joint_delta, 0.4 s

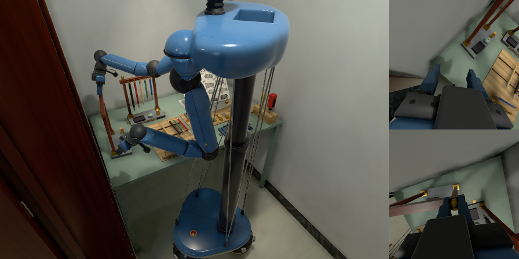R joints -7 57 49 8 -92 -30, 762 -106 1156, 22 16 -96, 61 -79 1, 19. L joints 16 -21 135 24 -79 -24, 419 222 1064, 62 -23 -75, -23 -97 11, 62. Torso joints 822. Base. Camera -187 950 1851, 24 -75 -61, -96 -29 -1

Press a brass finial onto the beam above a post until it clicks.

R499504511500480503482 L501499502501500499499 B500500500
